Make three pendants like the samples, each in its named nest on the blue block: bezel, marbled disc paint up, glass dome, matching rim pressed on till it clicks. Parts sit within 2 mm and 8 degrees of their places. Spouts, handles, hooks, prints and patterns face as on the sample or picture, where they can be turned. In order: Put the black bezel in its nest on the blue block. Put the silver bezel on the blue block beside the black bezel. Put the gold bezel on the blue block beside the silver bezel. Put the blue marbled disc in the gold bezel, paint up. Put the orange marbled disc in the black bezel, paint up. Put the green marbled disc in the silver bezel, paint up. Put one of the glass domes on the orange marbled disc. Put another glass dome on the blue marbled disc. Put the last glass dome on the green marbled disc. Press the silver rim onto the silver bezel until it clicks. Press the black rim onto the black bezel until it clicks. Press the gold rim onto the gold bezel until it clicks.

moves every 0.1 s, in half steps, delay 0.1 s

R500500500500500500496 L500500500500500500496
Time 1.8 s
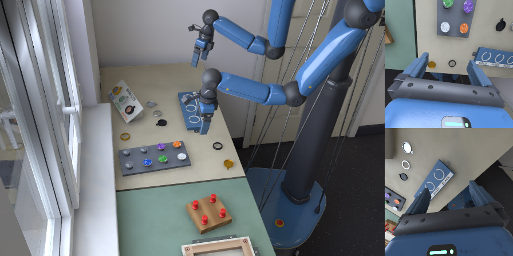C541 R520764675482598495547513587094e604729654 L521764559489599508484491598094e606721556

R490500494 L490504500498496506500
R473502485502498502500 L476512499496490514500
R449506474504494504500 L454524496491482526500
R425508461506492504500 L432536494485472537500
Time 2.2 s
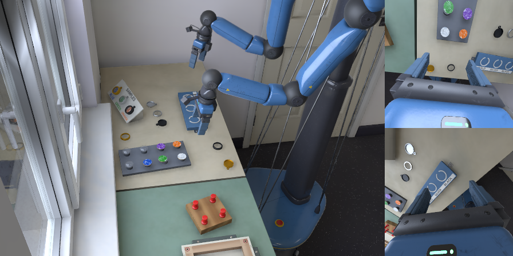C541 R516764672481598496546513588090e602729655 L517766559482598504479492597090e607721557

R410510453508490504500 L418544493478464545500
R406510451508490506500 L414544491472460547500
R410510453506490506500 L418540489470462545500
R416510455506490506500 L426536489473466541500
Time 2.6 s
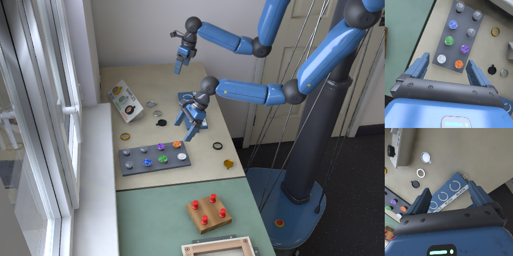C541 R496767662478598500539509592090e589729656 L500776557454586478454498589090e607721561

R415508457506492506500 L438528494475470535500
R412508455506492508500 L454520496479478527500
R410510453506490508500 L470512499485486518500
R408510451506490508500 L486506500
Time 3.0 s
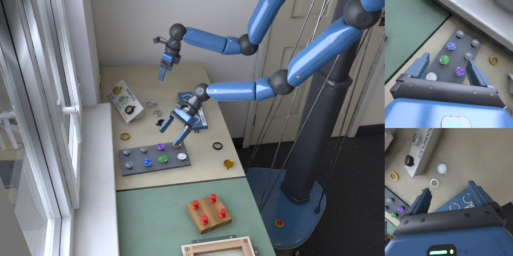C541 R477769652474596503532506595090e573725654 L488782555443568454438500578090e596715567

R408508451506490508500
R408508449506490508500
R408508451506492508500
R408508453506492508500
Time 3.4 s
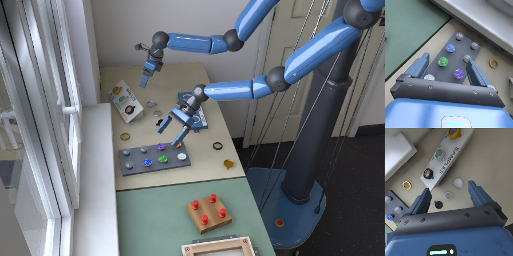C541 R456771641468595505525503597090e556718650 L486782555442566452437500577090e593713568

R417508457506492506500
R437506468504494506500
R461502481502496504500
R484500493 L502498500
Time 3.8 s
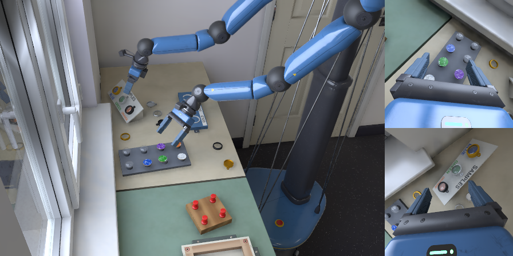C541 R440773632464593507519500598090e540706644 L486782555442566452437500577090e593713568

hold
R502498502
hold
hold
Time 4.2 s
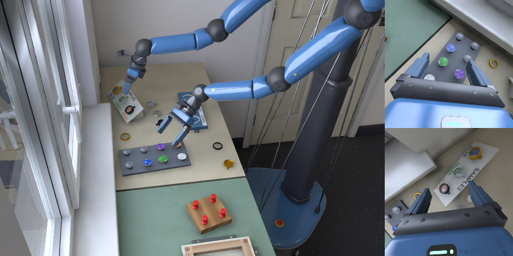C541 R439773632464593507519500598090e537704643 L487782555442566452437500577090e593713568

R510498488500498504465 L507494482500498502500
R527492475502496508500 L515484461500496502500
R547484460504496512500 L528476437500492500500
R560476448503494516500 L537468417498490502500
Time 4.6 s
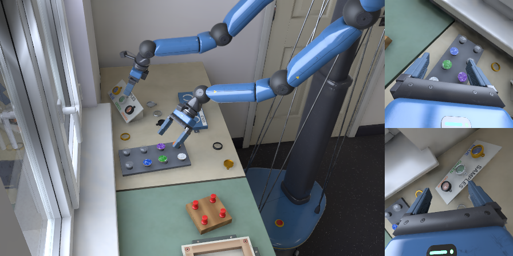C541 R442772628460591507517500598081e542708642 L489780549443566451435500576090e596715566

R568476440503494520500 L541466407498490502500
R568476438503494520500 L539464405498490502500
R568478436501494520500 L537464405498490502500
R566478438501494520500 L537466407498490500500
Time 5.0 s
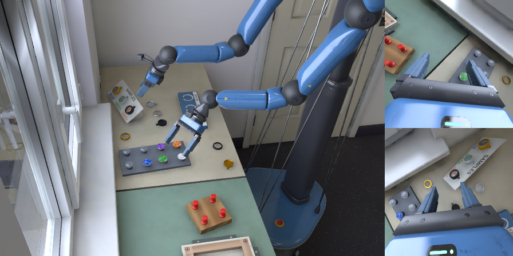C541 R457766615446584507513500599055e561719641 L497772529446565446429500571090e607721559

R566478438503492518500 L537466407498490500500
R566476438501492518500 L537466407498490502500
R568476436501494520500 L539464407498490502500
R568476436501494520500 L539464407498490502500
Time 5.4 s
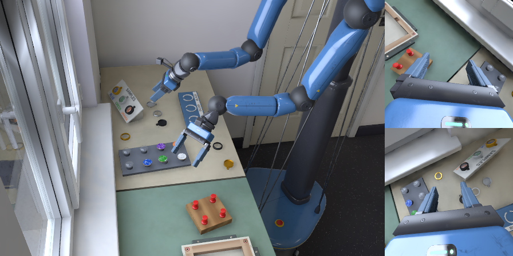C541 R472761601434575505507500600055e576725641 L506765508450564442424500565090e614724554

R568476436501492518500 L539464405498490500500
R568476438501492518500 L539466407498490500500
R566476440499494520500 L537466407498490502500
R560478442499494518500 L537466407498490502500
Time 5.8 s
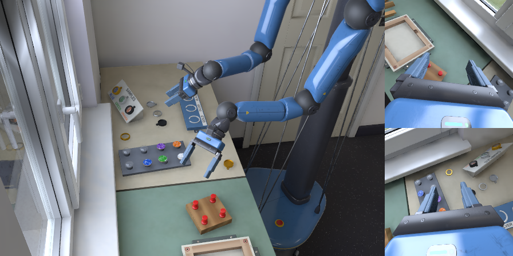C541 R488756587423564502502500600055e587727643 L515757487454563438420500560090e617725549

R548484456500496514500 L537464407498490500500
R533488471500496508500 L539464407498490500500
R517494485500498504500 L539464407498488502500
L537464407498488502500
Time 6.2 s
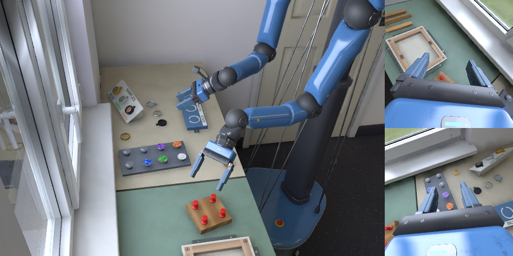C541 R497752578418557499499500600055e591728644 L523749466458562434415500553090e617724544

L537464407498490500500
L539466407498490500500
L539466409498490500500
L537468413498492500500
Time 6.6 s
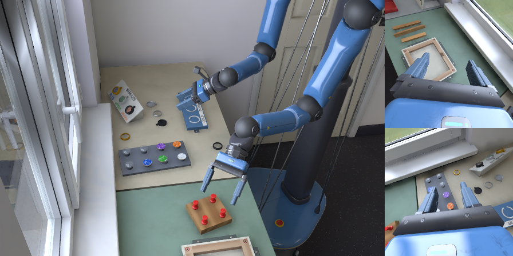C541 R497752578418557499499500600055e591728644 L532741445463561430411500546090e615722536

L530474431498492500500
L520480455
L509490478500498500500
hold
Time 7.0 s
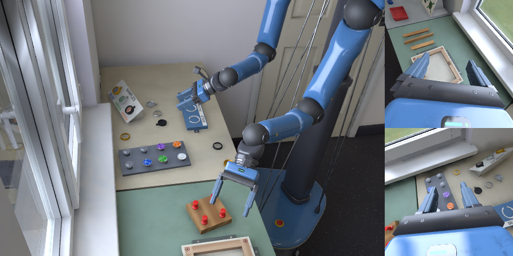C541 R497752577418557499499500600055e591728644 L537736431466560428410500543090e613719528

hold
hold
hold
hold
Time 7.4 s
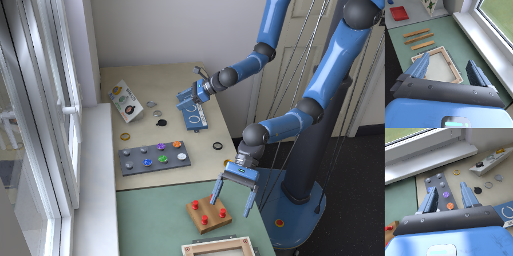C541 R497752578418557499499500600055e591728644 L537736431466560428409500542090e613719528

B500497500
B500487500
B500473500
B500461500
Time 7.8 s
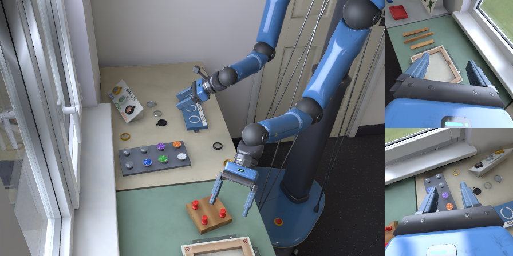C541 R497752580417556500499500600055e590728646 L536737433466561428409500542090e612719530

B500453500
B500448500
B500448500
L502500498 B500453501
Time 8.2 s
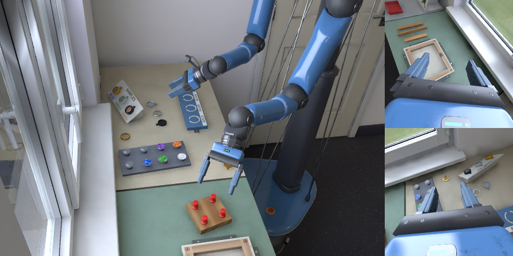C541 R487753601418557499499500600055e582728664 L526736455466560428409500542090e604719548

B500462501
B500473500
B500486500
hold
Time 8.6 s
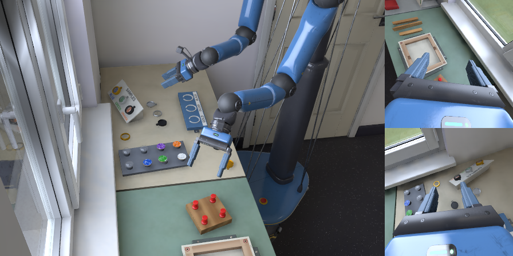C541 R480753616418557499499501600055e574728680 L520736469467560427409501542090e597719564

hold
hold
hold
hold
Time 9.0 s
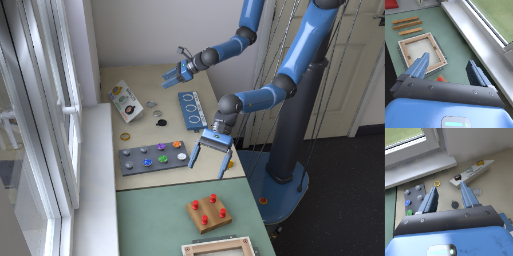C541 R481752614418557499499500600055e574728680 L521737467466561428409500542090e597719565

hold
hold
hold
hold
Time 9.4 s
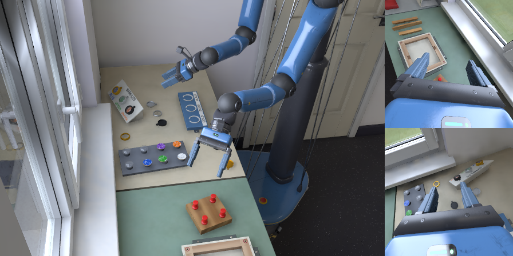C541 R480752615418557499499500600055e574728681 L520736469466560428409500542090e596719565

hold
R500502500 L500502500
R500510502e500510500 L500508502e500510500
R500522502e500524500 L500520502e500524500
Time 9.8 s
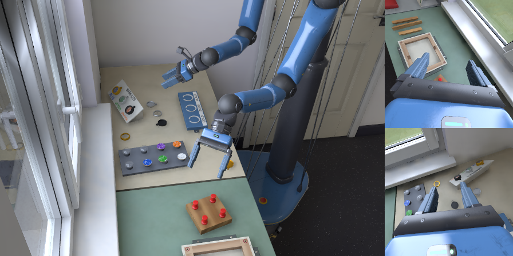C541 R480753614418557499499500600055e574728681 L521737468466560428409500542090e596719565

R500532502e500534500 L500532502e500534500
R500538500e500538500 L500540500e500538500
R500548498e500540500 L500550498e502540502
R500548498e500540500 L500548498e502540500
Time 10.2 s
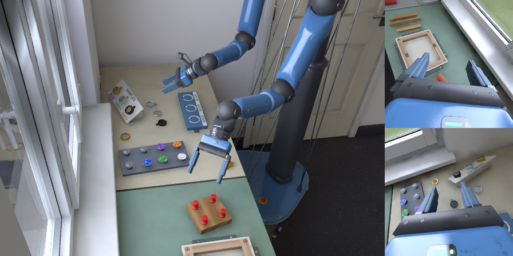C541 R480761615418557499499500600055e574735681 L521745469466560428409500542090e597725565

R500540500e500540500 L500540500e500540500
R500538502e500540500 L500538502e500540500
R500540502e500540500 L500538502e500540500
R502540500e500540500 L502540500e500540500
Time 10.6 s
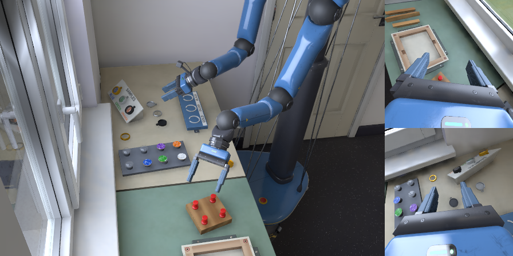C541 R480771615418557499499500600055e574744681 L520755468466560428409500542090e597734565

R502538500e500540500 L502538500e500540500
R500538500e500540500 L500538500e500540500
R500540500e500540500 L500538500e500540500
R500540500e500540500 L500540500e500540500
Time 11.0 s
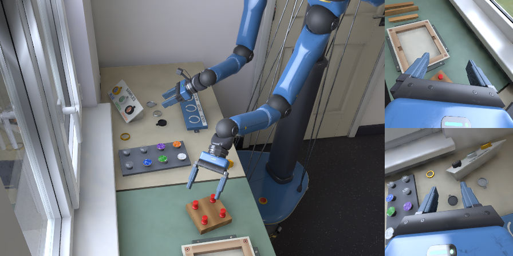C541 R480780615418557499499500600055e574753681 L521764468466560428409500542090e597743565

R500538500e500540500 L500538500e500540500
R500536500e500540500 L500536500e500540500
R500538500e500540500 L500538500e500540500
R500540500e500540500 L500540500e500540500
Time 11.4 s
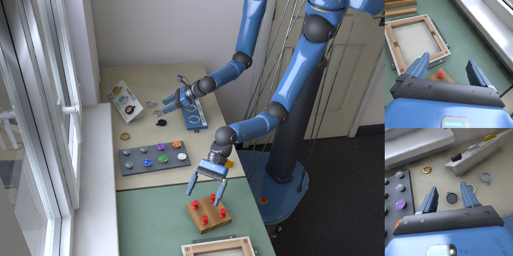C541 R480789615418557499499500600055e574762681 L521773468466560428409500542090e597752565

R500538500e500540500 L500538500e500540500
R500536500e500540500 L500538502e500540500
R500532502e500540500 L500532502e500540500
R500522502e500534500 L502522500e498534498
